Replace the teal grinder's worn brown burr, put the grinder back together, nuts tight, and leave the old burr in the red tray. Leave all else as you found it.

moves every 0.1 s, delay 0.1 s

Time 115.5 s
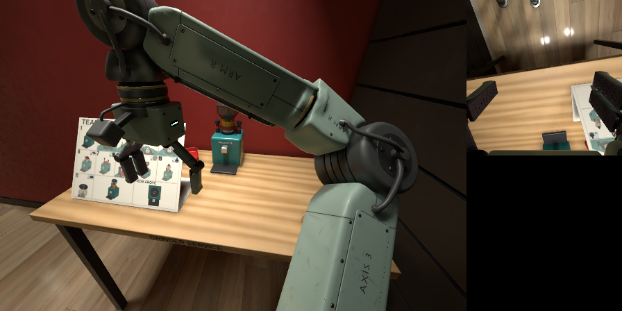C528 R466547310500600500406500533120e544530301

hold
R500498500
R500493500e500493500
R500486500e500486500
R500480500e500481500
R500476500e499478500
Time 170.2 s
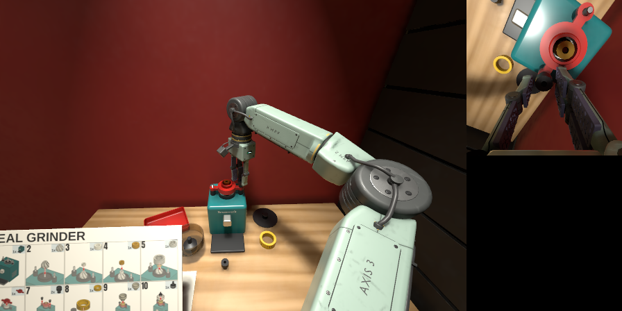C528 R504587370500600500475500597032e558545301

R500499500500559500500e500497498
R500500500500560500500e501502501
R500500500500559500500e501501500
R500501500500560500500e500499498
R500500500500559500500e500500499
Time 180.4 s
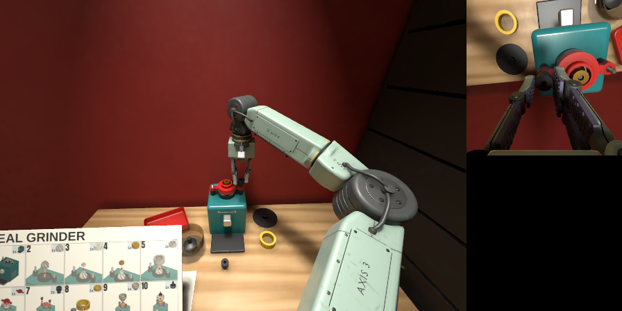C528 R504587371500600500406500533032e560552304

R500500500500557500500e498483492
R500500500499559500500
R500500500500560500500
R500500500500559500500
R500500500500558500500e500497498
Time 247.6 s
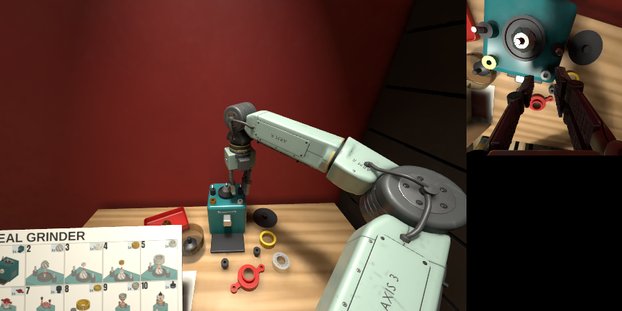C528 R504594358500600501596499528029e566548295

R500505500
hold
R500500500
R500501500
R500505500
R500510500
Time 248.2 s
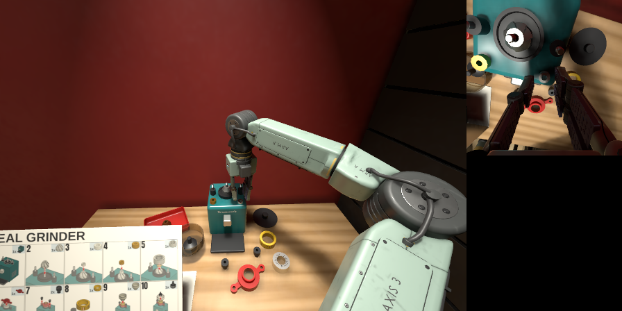C528 R504596359500600500596500528029e566549295

R500511500
R500509500500500501481
R500506500
hold
hold
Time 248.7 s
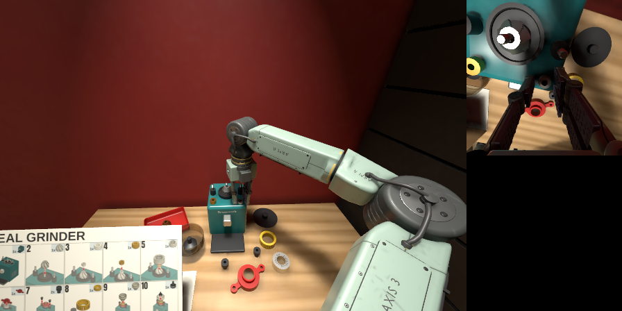C528 R504600358500600500596500528017e567551295

hold
hold
R500500500500500500493
hold
hold
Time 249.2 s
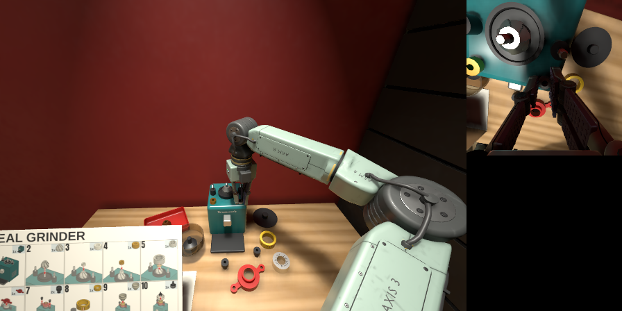C528 R504600358500600500596500528016e567551295

R500493500500498500500
R499484500500493500500
R496476504500479499500
R491473509500464499500
R483475516500456500500
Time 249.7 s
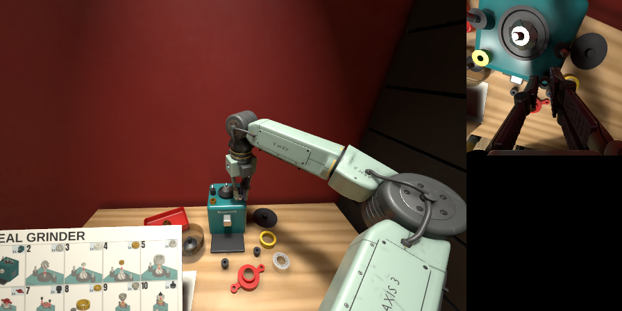C528 R502591360500600500583500556016e564549298

R478479521500452500500
R478484521500450500500
R482490517501453500500
R489498511501461500500
R494504506501470500500
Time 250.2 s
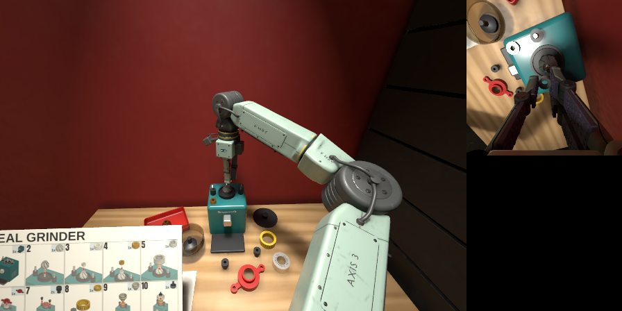C528 R492583369500600500518500598016e553552309

R498504503500483500500
R499501500500495500500
hold
R500500500
R500501500
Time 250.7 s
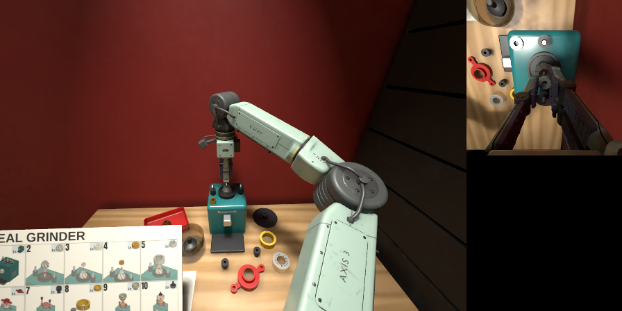C528 R491585370500600500497500600016e552553310

R500503500
R500505500
R500506500e501498498
R500505499e502496497
R499505499e502496497
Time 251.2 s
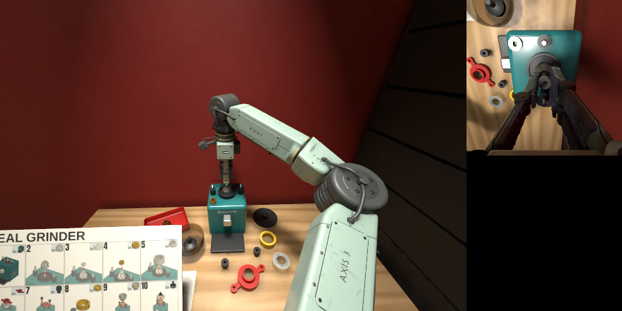C528 R491587370500600500497500600016e553553309

R500506499e502498498
R500506500e501499499
R500505500
R500505500
R500506500
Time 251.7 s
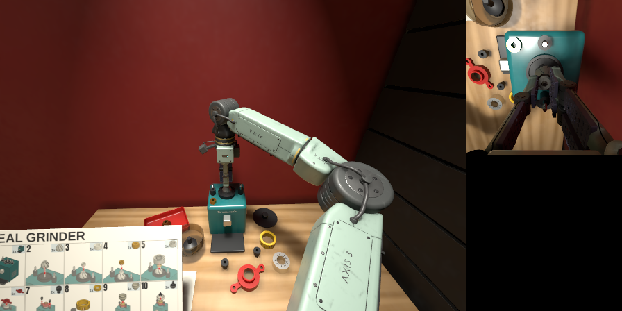C528 R491590370500600500497500600016e554553309

R500507500
R500508500
R500503500
R500501500
hold
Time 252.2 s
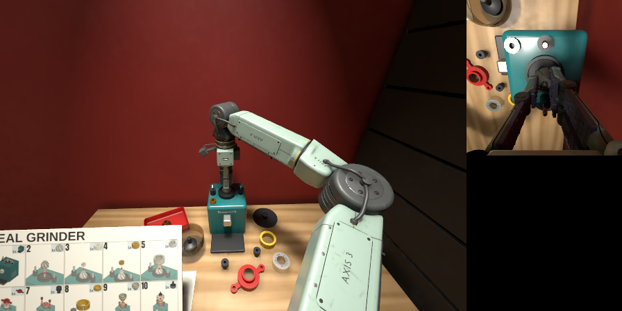C528 R491592370500600500497500600016e554554309

hold
R500501500500500500513
R500500500
R500499500
R500495500
R500488500
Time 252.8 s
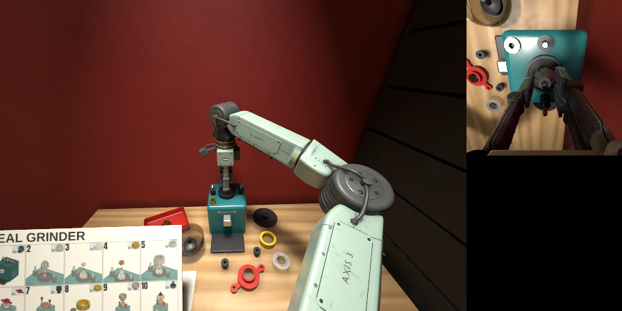C528 R491591370500600500497500600029e554553309

R499480500500497500500
R496477496500486500500
R492478491500473500505
R483487482500460500500
R476500475500450499500
